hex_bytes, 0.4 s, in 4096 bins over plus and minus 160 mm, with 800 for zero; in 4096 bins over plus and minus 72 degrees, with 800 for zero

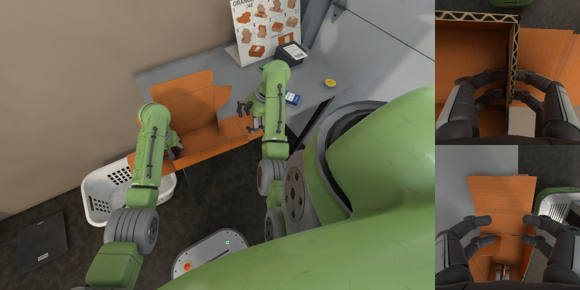R 120 649 489, -22 98 3, 42 12 -90, 46, tips 19 -31 130, 18 31 130, -18 31 130, -18 -31 130. L -191 710 379, -2 100 5, -91 0 -42, 0, tips 19 9 130, 18 -5 129, -18 -7 129, -18 8 129. Base. Camera 1519, 0 86 51, 100 0 0

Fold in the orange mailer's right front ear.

78996898C8197FE7FAA1C800800800800800800800800800800800800800800800800800800FFF800800800800800800800800800800800800800800800
